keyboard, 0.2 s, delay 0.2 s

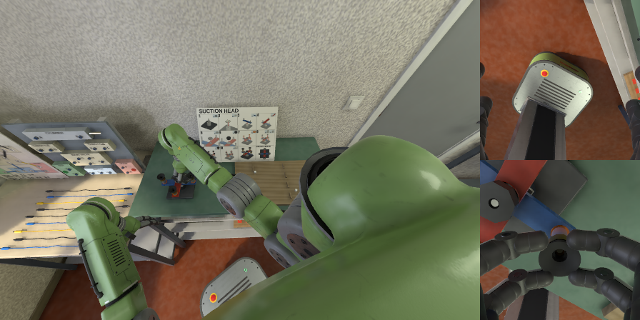R -229 638 404, 0 100 0, 75 0 66, 13, tips 18 -16 129, 18 13 130, -18 15 130, -18 -14 130. L -386 673 145, 0 100 0, 44 0 90, 126, tips 18 74 147, 18 -74 147, -18 -74 147, -18 74 147. Base. Head -35 52. Camera 742, 0 79 62, 100 0 0

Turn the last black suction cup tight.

R> e24 x13
